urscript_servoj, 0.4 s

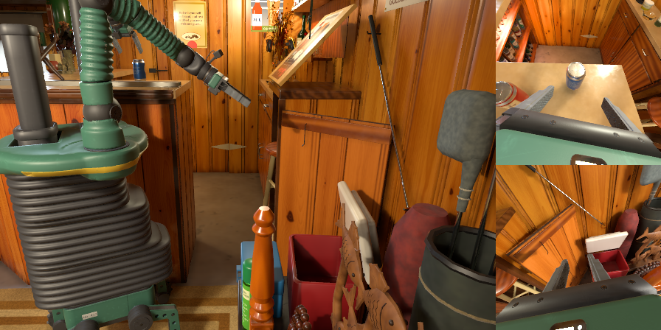R joints -43 -3 -26 128 -79 34 103, 536 -205 1078, 74 -34 -58, -42 -91 0, 44. L joints 50 -2 -25 84 14 62 156, 243 643 1250, 37 49 -79, 80 -60 0, 110. Torso joints 565. Base. Camera 48 -1290 1246, 39 86 -32, 91 -41 1
servoj([-0.7438, -0.0509, -0.4506, 2.2404, -1.3861, 0.6013, 1.8033]) # right
rq_move(153) # right
servoj([0.8650, -0.0343, -0.4282, 1.4721, 0.2432, 1.0858, 2.7214]) # left
rq_move(1) # left
set_torso([0.565])
set_base([0.000, 0.000, 0.0000])

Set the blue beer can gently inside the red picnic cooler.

servoj([-0.7437, -0.0548, -0.4504, 2.2433, -1.3878, 0.6022, 1.8041]) # right
servoj([0.9568, 0.3245, -0.4667, 1.1225, 0.3999, 1.2342, 2.6526]) # left
set_base([0.000, 0.000, 0.0001])
